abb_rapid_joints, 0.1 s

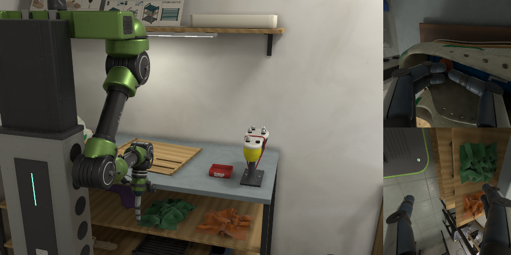R joints 0 -49 136 0 -105 0, 181 -220 769, 37 0 -93, 93 0 37, 126, tips 0 -75 146, 12 74 147, -12 74 147. L joints 28 37 65 4 -90 163, 566 496 858, -46 -9 -88, 87 17 -47, 4, tips 0 11 128, 12 -10 130, -12 -10 130. Torso joints 593. Base. Camera -1052 -771 1498, 92 27 -29, 28 -96 1
T_ROB_R: MoveAbsJ [-0.2,-48.8,135.6,0.1,-104.8,0.2], vmax, fine, tool0;
T_ROB_R: g_MoveTo 126.1;
T_ROB_R: Set_thumb [0.0,-74.9,145.6];
T_ROB_R: Set_index [11.5,73.7,146.7];
T_ROB_R: Set_middle [-11.5,73.7,146.7];
T_ROB_L: MoveAbsJ [28.2,36.8,64.8,3.5,-90.3,163.0], vmax, fine, tool0;
T_ROB_L: g_MoveTo 4.0;
T_ROB_L: Set_thumb [0.0,10.8,128.5];
T_ROB_L: Set_index [11.5,-10.2,129.9];
T_ROB_L: Set_middle [-11.5,-10.4,129.8];
Set_torso [593.2];
Set_base [0.0,0.0,0.0];

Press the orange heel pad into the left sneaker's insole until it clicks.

T_ROB_R: MoveAbsJ [-0.2,-48.8,135.6,0.1,-104.8,0.3], vmax, fine, tool0;
T_ROB_R: Set_thumb [0.0,-74.8,145.6];
T_ROB_R: Set_index [11.5,73.6,146.8];
T_ROB_R: Set_middle [-11.5,73.6,146.8];
T_ROB_L: MoveAbsJ [28.2,36.7,63.4,3.6,-88.9,163.0], vmax, fine, tool0;
T_ROB_L: g_MoveTo 6.7;
T_ROB_L: Set_thumb [0.0,12.4,129.7];
T_ROB_L: Set_index [11.5,-12.0,130.6];
T_ROB_L: Set_middle [-11.5,-11.4,130.4];
Set_base [0.0,0.1,0.0];
